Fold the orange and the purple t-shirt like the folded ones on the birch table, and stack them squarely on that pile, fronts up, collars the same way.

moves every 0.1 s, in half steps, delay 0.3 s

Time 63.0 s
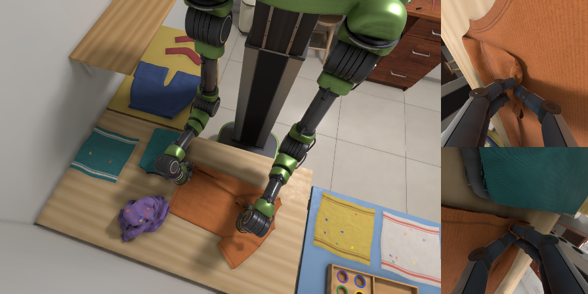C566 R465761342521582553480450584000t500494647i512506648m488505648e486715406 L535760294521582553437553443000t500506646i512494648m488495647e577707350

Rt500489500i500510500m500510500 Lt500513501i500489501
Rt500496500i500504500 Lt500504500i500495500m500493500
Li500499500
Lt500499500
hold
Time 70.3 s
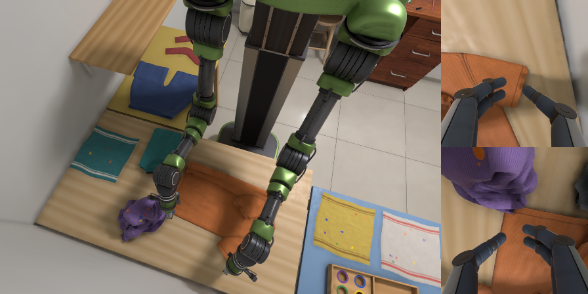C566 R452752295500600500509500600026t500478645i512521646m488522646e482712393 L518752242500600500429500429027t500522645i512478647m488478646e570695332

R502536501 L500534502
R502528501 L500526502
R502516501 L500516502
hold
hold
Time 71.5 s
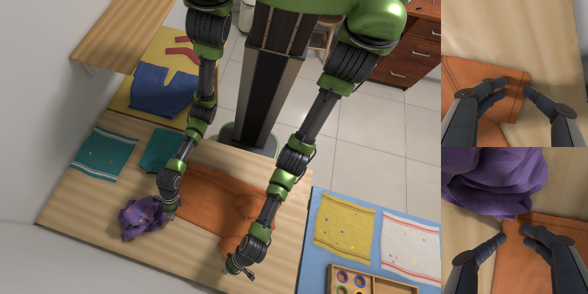C566 R452762294500600500511500599026t500478645i512521646m488522646e483712394 L518762242500600500429500429027t500522645i512478647m488478646e569694331

R500506502 L500506502
R500506502 L500506502
R500506502 L502506501
R502508500 L502506501
R502508501m500500501 L502508501i500501500
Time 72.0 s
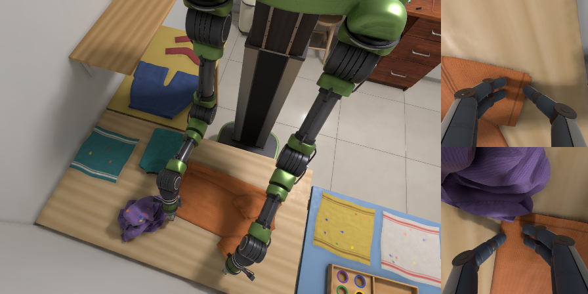C566 R451764294500600500511500599026t500478645i512521646m488522646e483712394 L518764242500600500429500429027t500522645i512478647m488478646e569694331

Rt500502499i500499500m500499500 Lm500501501
R500508502t500505499i500497500m500497500 L500506502500500500500
R500508500t500506498i500496499m500496499 Lt500501501
hold
Rt500502500i500498500
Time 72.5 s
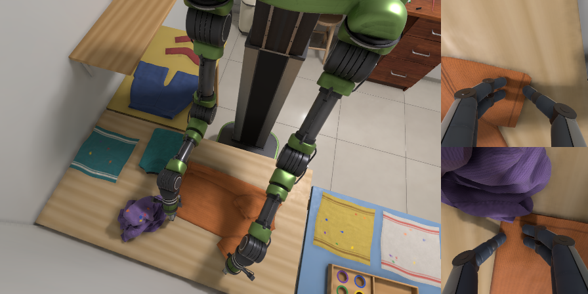C566 R451765295500600500511500599026t500478645i512521646m488521646e482712393 L518764242500600500429500429026t500522645i512478646m488478646e569693330

Rt500499501i500500501m500500501
Ri500501501
Rt500500501i500500501m500500501 Lt500498500i500503500m500503500
R501506504t500504499i500497500m500496500 L503508503t500495500i500505500m500506500
Rt500509497i500493499m500493499 L505506505
R502504508t500509496i500492498m500492498 L506506507t500495500i500505500m500505500
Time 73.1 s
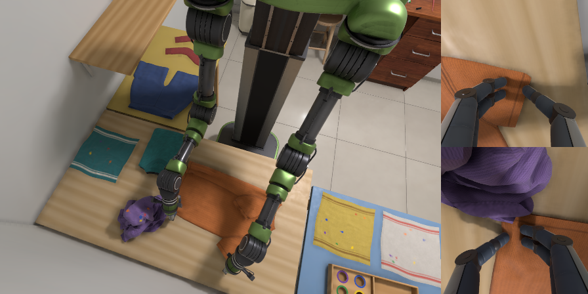C566 R451765294500600500511500599017t500483644i512517645m488518645e482712393 L518764242500600500429500429026t500521645i512479647m488479647e569694330

Rt500507497i500493498m500493498 L508506508t500495500i500505500m500505500
R502504508t500505499i500495499m500495499 L508506508i500505500m500505500
R502502508 L508506508t500496500i500505500m500505500
R502504508i500497500m500497500 L508506508t500496500i500505500m500505500
R502504508t500504499i500497500m500496500 Lt500496500i500505500m500505500
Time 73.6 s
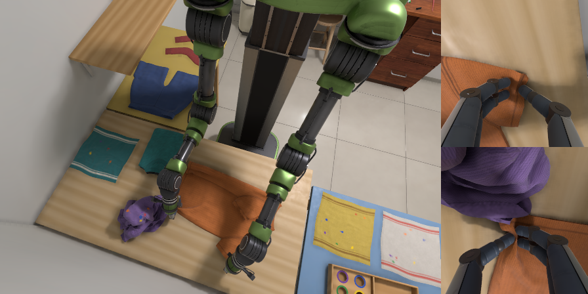C566 R451765295500600500511500599001t500492641i512510643m488510643e483713394 L518764242500600500429499429012t500515645i512486646m488486647e569694331

R502506508t500505499i500496500 L508506506t500496500i500505500m500505500
R502506510m500496499 L506506507t500496500i500505500m500505500
Rt500506498i500496499 L506506507t500496500i500505500m500505500
Rt500507498i500496499m500496499 Lt500496500i500505500m500505500
Rt500507497 L503508505t500500499i500506500m500506500
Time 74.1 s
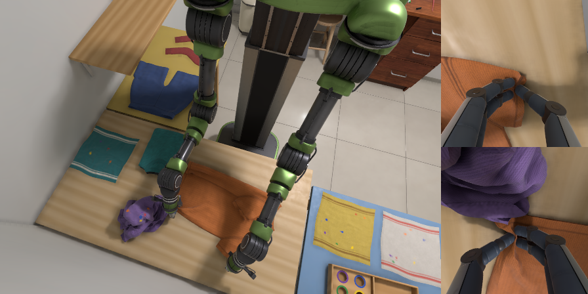C566 R452765296500600499511501599000t500491643i512508644m488508644e483713395 L519764243500600499429499429000t500509645i512492647m488493647e570695332

Lt500497499i500503499m500503499
Ri500496499m500495499 L503508503t500491497i500506497m500507497
Rt500507497 Lt500486494i500509495m500509495
L503506503t500485493i500511495m500511495
hold
Rt500508497 L503506503m500511495
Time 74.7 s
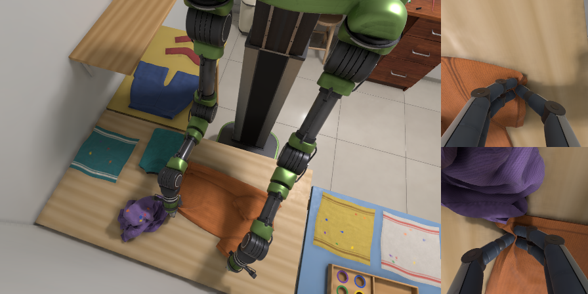C566 R452765297500600499511501599000t500491643i512507644m488508644e483713396 L520764243500600499429499429000t500509646i512495647m488495647e570696333

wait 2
R501504506t500510496i500493498m500494498 L503502505t500484492i500513494m500513494
R501500506t500516492i500489495m500489495 L503496505t500478488i500517491m500517491
R502496508i500488495 L504490507m500518491
R504490509t500516492m500489495 L504482507
R504486509 L504476509t500478488i500518491
R504484509 L504474509
R504486507i500488495 L504478509
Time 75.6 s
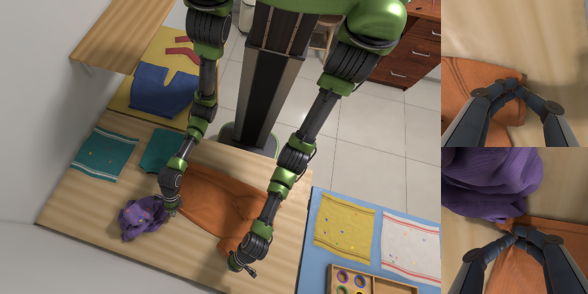C566 R452765297500600500511500599000t500493643i512506644m488506644e483713396 L520764244500600500429500429000t500508645i512496647m488496647e571697333

R504490507 L504484507
R501492504 L503488503
R501496504
hold
hold
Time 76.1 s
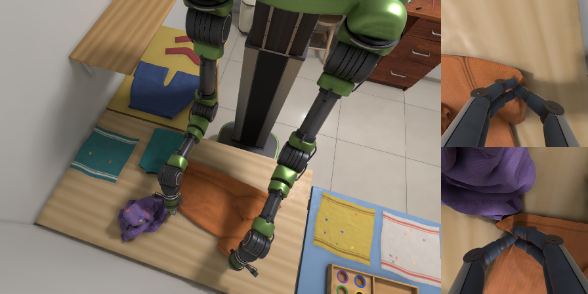C566 R452762299500600500511500599000t500494643i512506644m488506644e484713397 L520759245500600500429500429000t500508645i512496647m488496647e572698335

R503498503498500500500 L504492507498500500500
R503496503 L505484513497500503500
R503494505496498501500 L508478519
R504492507495498503500 L509474522495500503500
R504492507495496503500 L510472524
